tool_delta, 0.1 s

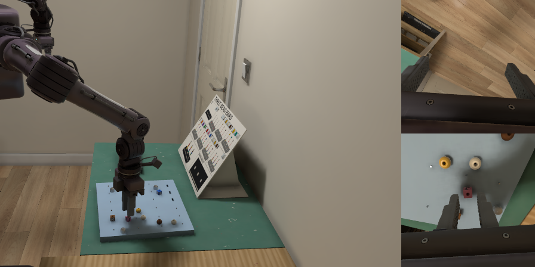R -162 705 1141, 0 100 0, 56 0 -83, 25. L -643 444 1841, 0 100 0, -61 0 79, 110. Base. Camera 764, 3 36 93, 100 -8 0

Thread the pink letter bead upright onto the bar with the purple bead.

R499501507499500500500 L500500500500500500500 B500500500
